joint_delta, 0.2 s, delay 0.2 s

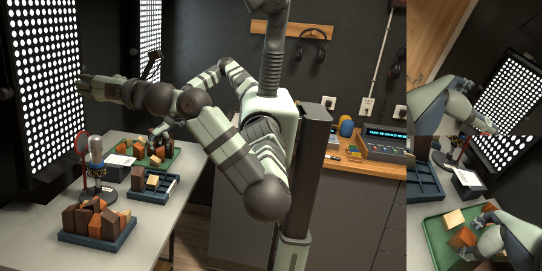R joints 127 66 30 118 29 10 -61, 457 -280 72, -9 9 -99, 96 27 -6, 50, tips 13 8 105, 20 71 106, 5 70 105, -8 34 55. L joints 144 93 80 117 42 -9 11, 472 309 515, 45 -89 -9, -90 -44 -4, 81, tips 13 10 103, 18 -89 104, 3 -89 105, -11 -90 102. Torso joints 825. Base. Camera 174 1060 710, 6 -92 -38, -99 -10 7

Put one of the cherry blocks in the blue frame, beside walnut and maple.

R467494495490466513486483t500507500i500491500m500491500r500500500 L500501501501501500500500
